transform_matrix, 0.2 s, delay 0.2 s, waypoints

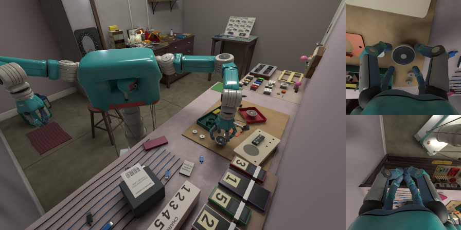R 369 -318 177, 0 1 -100, 3 100 1, 5, tips 0 -9 124, 9 0 124, 0 9 123, -9 0 123. L 491 452 52, 0 -1 -100, 99 -13 1, 64, tips 0 39 123, 39 0 123, 0 -39 123, -40 0 123. Base. Camera 984 138 598, -79 13 -60, 18 98 -2
right matrix: -1.000 0.027 0.001 0.369 0.027 1.000 0.005 -0.318 -0.001 0.005 -1.000 0.177; gripper: 0.005; thumb: 0.000 -0.009 0.124; index: 0.009 0.000 0.124; middle: 0.000 0.009 0.123; ring: -0.009 0.000 0.123
left matrix: 0.132 0.991 0.004 0.491 0.991 -0.132 -0.010 0.452 -0.010 0.005 -1.000 0.052; gripper: 0.064; thumb: 0.000 0.039 0.123; index: 0.039 0.000 0.123; middle: 0.000 -0.039 0.123; ring: -0.040 0.000 0.123
base: 0.000 0.000 0.000

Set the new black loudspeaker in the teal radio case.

right matrix: -1.000 0.030 0.002 0.369 0.030 1.000 0.009 -0.317 -0.002 0.009 -1.000 0.178; gripper: 0.004; thumb: 0.000 -0.009 0.123; index: 0.010 0.000 0.123
left matrix: 0.132 0.991 0.005 0.491 0.991 -0.132 -0.010 0.452 -0.009 0.006 -1.000 0.036; gripper: 0.065; thumb: 0.000 0.038 0.123; ring: -0.039 0.000 0.123
